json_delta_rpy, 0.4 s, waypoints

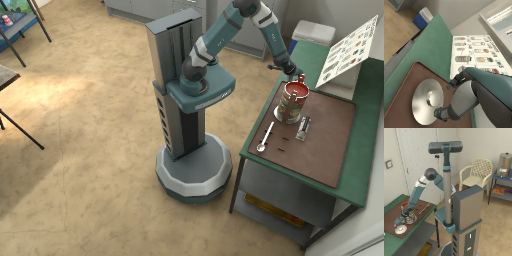R 266 500 862, 34 1 -94, -4 100 0, 35, tips 15 12 125, 15 81 125, 6 43 74. Base. Camera 844 -477 1841, -53 30 -79, 54 84 -4

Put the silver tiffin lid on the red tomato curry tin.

{"arm": {"position": {"x": 0.3, "y": 0.4, "z": -13.4}, "rotation": {"roll": -0.1, "pitch": -0.1, "yaw": 0.0}, "grip": 0.31, "thumb": {"thumb_x": 0.0, "thumb_y": 5.0, "thumb_z": 0.0}, "index": {"index_x": 0.0, "index_y": -5.0, "index_z": 0.0}, "middle": {"middle_x": 0.0, "middle_y": 0.0, "middle_z": -1.0}}}
